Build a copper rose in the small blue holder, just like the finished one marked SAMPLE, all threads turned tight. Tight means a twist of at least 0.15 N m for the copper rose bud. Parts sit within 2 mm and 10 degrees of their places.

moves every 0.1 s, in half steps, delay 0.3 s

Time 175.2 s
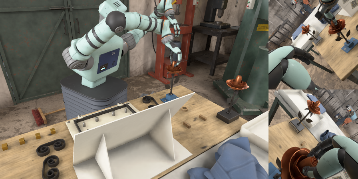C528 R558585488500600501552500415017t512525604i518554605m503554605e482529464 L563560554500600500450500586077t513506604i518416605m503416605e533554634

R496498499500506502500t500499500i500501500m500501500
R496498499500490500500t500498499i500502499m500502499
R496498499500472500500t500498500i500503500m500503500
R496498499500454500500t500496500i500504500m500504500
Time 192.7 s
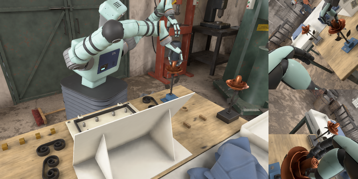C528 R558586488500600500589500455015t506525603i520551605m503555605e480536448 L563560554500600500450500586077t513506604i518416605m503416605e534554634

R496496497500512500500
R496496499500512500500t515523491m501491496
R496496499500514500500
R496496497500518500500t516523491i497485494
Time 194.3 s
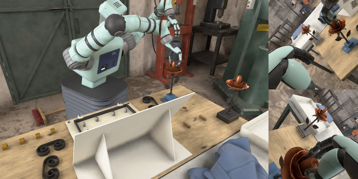C528 R558586488500600500572500431018t507523604i521552605m503556605e481531458 L563560554500600500450500586077t513506604i518416605m503416605e534554634

Rt504496500i498507500m500502500
Rt504498500i498505500
Ri498502500
Rt502500500
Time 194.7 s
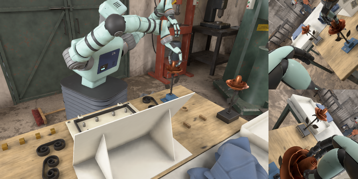C528 R558586488500600500572500431025t508520604i520556605m503559605e481531458 L563560554500600500450500586077t513506604i518416605m503416605e534554634

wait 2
Rt501504500i500496500m500495500
hold
Rt501503501i500496500
Rt500503501i500495500m500495500
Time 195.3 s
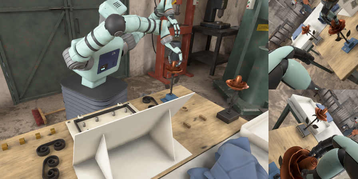C528 R558586488500600500572500431028t512519604i518560605m503559605e481531458 L563560554500600500450500586077t513506604i518416605m503416605e534554634

Rt500498500m500495500
Rt500501500i500499500m501500500
Rt501506498i499498499m500500499
Rt501513497i499496499m500499499
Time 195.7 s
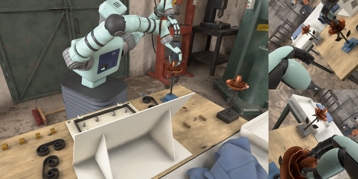C528 R558586488500600500572500431020t513522605i518555605m503554605e481531458 L563560554500600500450500586077t513506604i518416605m503416605e534554634

Rt501515496i499493498m500496499
Rt501511497
R496496499500496500500t500508498i500494498
R496496499500486500500
R498496500500480500500
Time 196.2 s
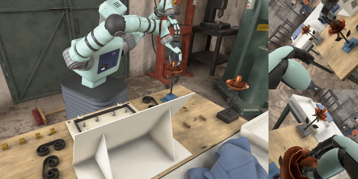C528 R558586488500600500572500431018t513524604i517555605m503554605e481531458 L563560554500600500450500586077t513506604i518416605m503416605e534554634

R496496497500478500500
R496496499500480500500
hold
R496496501500496500500t500505499i500497499m500498499
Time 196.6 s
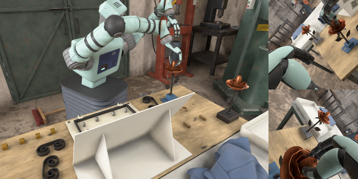C528 R558586488500600500578500438018t513523604i518555605m503554605e481532455 L563560554500600500450500586077t513506604i518416605m503416605e534554634

Rt500501500i500499500m500499500
Rt500499500i500501500m500501500
Rt500498500i500502500m500502500
Rt500498500i500502500m500503500
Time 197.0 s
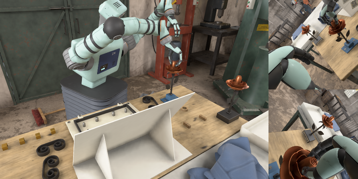C528 R558586488500600500584500445018t513523604i518555605m503554605e480534452 L563560554500600500450500586077t513506604i518416605m503416605e533554634

R498498500t500497500i500503500m500503500
Rt500498500m500503500
Rm500503500
Rt499499500
hold
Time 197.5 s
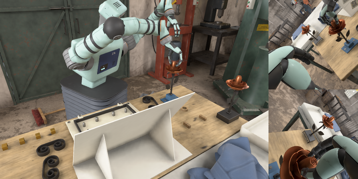C528 R558586488499600500584500446025t513520604i518558605m503557606e481534452 L563560554500600500450500586077t513506604i518416605m503416605e533554634

R496496499
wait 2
R496488499
R496478499
R494468499
R486458497t500498500i500503500m500503500
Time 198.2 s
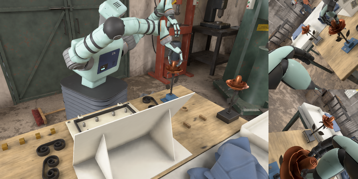C528 R558586488499600500584500446028t513519604i518559605m503559606e481534452 L563560554500600500450500586077t513506604i518416605m503416605e533554634

R469452494t500492500i500508500m500508500
R447450488t500489500i500511500m500511500
R422452483
R405454477
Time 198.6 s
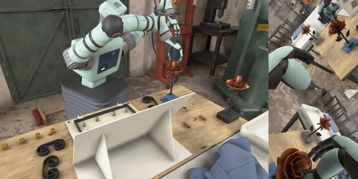C528 R557579488499600500584500445028t513519604i518560605m503560606e479531453 L563560554500600500450500586077t513506604i518416605m503416605e533554634

R401458477
R406462480
R430472484
R453480489
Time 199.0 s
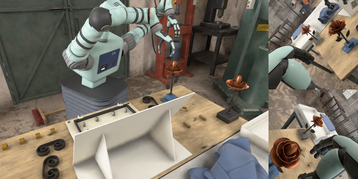C528 R541569484501600500584499446049t513509604i518570605m503570606e466523446 L563560554500600500450500586077t513506604i518416605m503416605e533554634

R474488495
hold
hold
hold
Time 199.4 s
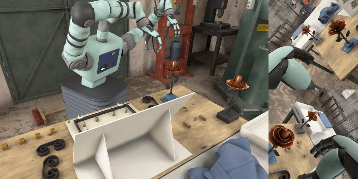C528 R526563481501600500584499446050t513508604i518570605m503571606e452519440 L563560554500600500450500586077t513506604i518416605m503416605e533554634

hold
hold
hold
hold
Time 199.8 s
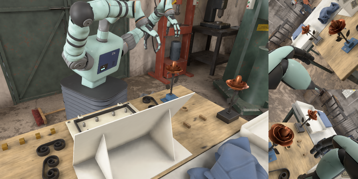C528 R525563481500600500584500445050t513508604i518570605m503571606e452519440 L563560554500600500450500586077t513506604i518416605m503416605e533554634

hold
hold
hold
hold
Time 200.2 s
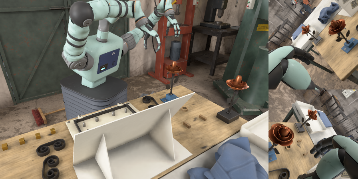C528 R525563480499600500584500445050t513508604i518570605m503571606e452519440 L563560554500600500450500586077t513506604i518416605m503416605e533554634

hold
hold
